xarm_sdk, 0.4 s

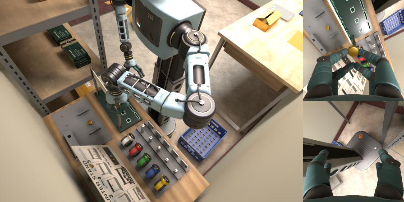R 64 -168 762, 6 61 -79, 63 -64 -45, 112, tips 19 -66 131, 19 66 131, -19 66 131, -19 -66 131. L 380 189 1132, 0 0 -100, -90 43 0, 19, tips 18 17 130, 19 -18 131, -19 -5 126, -19 7 127. Base. Camera 555 580 1880, -36 -39 -85, -82 57 9
right.set_servo_cartesian([63.5, -167.6, 762.3, -150.4, -24.6, 31.1])
right.set_gripper_position(850)
right.move_thumb(18.6, -66.0, 131.1)
right.move_index(18.6, 65.9, 131.1)
right.move_middle(-18.6, 65.9, 131.1)
right.move_ring(-18.6, -65.9, 131.1)
left.set_servo_cartesian([380.4, 188.8, 1132.1, 179.7, -0.1, -115.7])
left.set_gripper_position(145)
left.move_thumb(18.5, 17.1, 130.2)
left.move_index(18.6, -18.2, 130.8)
left.move_middle(-18.6, -5.3, 126.5)
left.move_ring(-18.6, 6.8, 127.1)
base.move(0.0, 0.0, 0.0)

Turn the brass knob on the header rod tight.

right.set_servo_cartesian([63.2, -167.6, 762.3, -150.5, -24.6, 31.1])
right.move_thumb(18.6, -65.8, 131.2)
right.move_index(18.6, 65.7, 131.2)
right.move_middle(-18.6, 65.7, 131.2)
right.move_ring(-18.6, -65.7, 131.2)
left.set_servo_cartesian([390.2, 171.9, 1132.6, 179.9, 0.0, -177.8])
left.set_gripper_position(33)
left.move_thumb(18.5, 5.8, 126.4)
left.move_index(18.6, 0.3, 123.9)
left.move_middle(-18.6, -0.8, 124.5)
left.move_ring(-18.6, 1.8, 125.0)
